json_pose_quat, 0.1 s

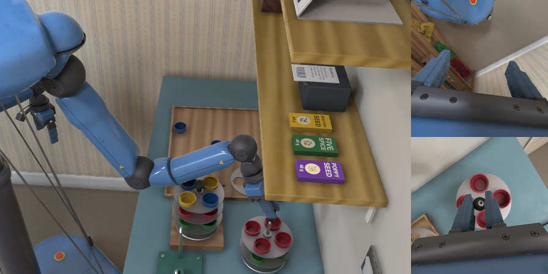R 411 -688 1057, 17 -47 -87, -94 -35 0, 21. L 181 207 906, 1 0 -100, 0 100 0, 94. Base. Camera -373 -1149 2085, 55 52 -65, 71 -70 5
{"right": {"position": [0.411, -0.688, 1.057], "rotation": [0.149, 0.794, -0.550, 0.211], "gripper": 0.021}, "left": {"position": [0.181, 0.207, 0.906], "rotation": [0.004, 0.001, 1.000, -0.001], "gripper": 0.094}, "base": [0.000, 0.000, 0.000]}

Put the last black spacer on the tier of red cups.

{"right": {"position": [0.412, -0.688, 1.053], "gripper": 0.015}}
